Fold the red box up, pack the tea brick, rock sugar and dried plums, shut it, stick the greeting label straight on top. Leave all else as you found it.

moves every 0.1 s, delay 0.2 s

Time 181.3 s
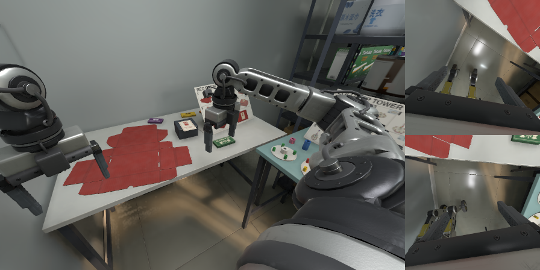C533 R516577352500600500569500572110e581540326 L434571300500600500569500572110e427488234 E454533

hold
E490499
E465495
E432491
E404487
E393485
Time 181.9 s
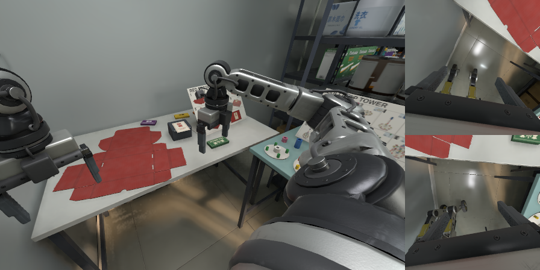C532 R501577353500600500561500580110e568541335 L425571292500600500561500579110e426489225 E447532

E402486
E431491
hold
hold
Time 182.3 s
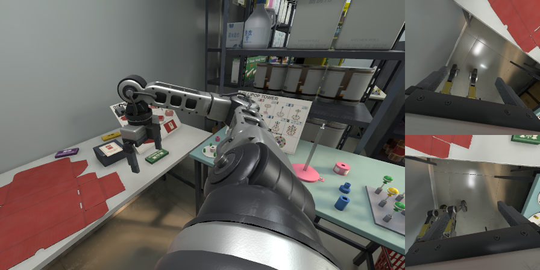C529 R449579342500600500523500597110e518542352 L404573255500600500523500597110e432490195 E423529

hold
hold
hold
hold
hold
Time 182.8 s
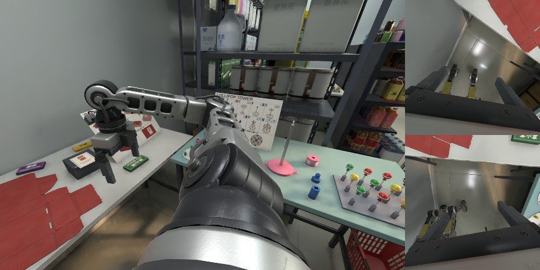C529 R442579339500600500518500598110e511542353 L403573250500600500518500598110e434490191 E420529

B500500497
B500500489
B500500479
B500500469
R501500501 L500500501 B500500460
B500500451
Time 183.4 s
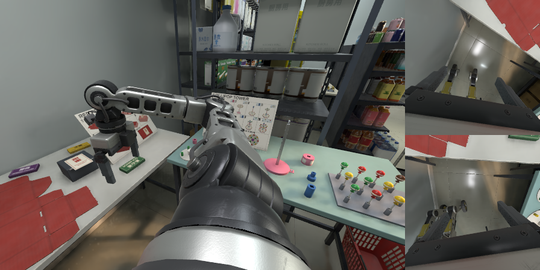C529 R442579339500600500518500598110e513542353 L403573250500600500518500598110e433490192 E420529

L501500501 B500500443
R501500500 B500500437
B500500431
B500500426
